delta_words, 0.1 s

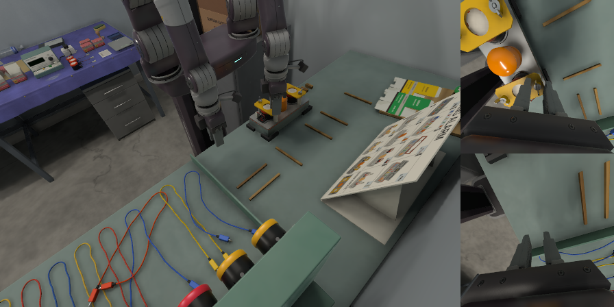R -112 518 514, 0 100 0, 53 0 -85, 27. L 91 509 629, 1 100 1, 7 1 -100, 27. Base. Camera 618, -10 75 65, 99 13 0

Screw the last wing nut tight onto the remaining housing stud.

R right 0 tipaway 0 L up 5 tipaway 0 B500500500
